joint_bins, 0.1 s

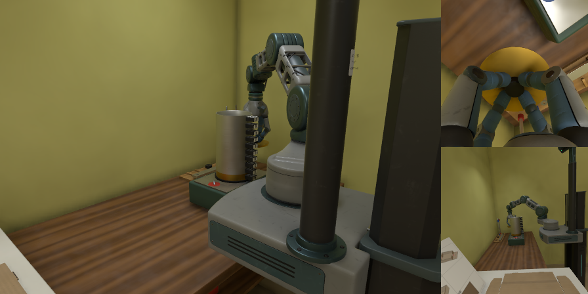R joints 73 -36 48 66 0 66 -45, 506 -458 175, 0 0 -100, 99 13 0, 23, tips 0 -21 156, 21 0 157, 0 22 157, -21 0 157. Torso joints 579. Base. Camera -235 576 478, 65 -72 -26, -74 -67 0

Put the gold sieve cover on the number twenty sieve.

127 128 117 129 128 138 129 14 128 128 128 128 128 128 128 128 128 128 128 128 128 128 128 128
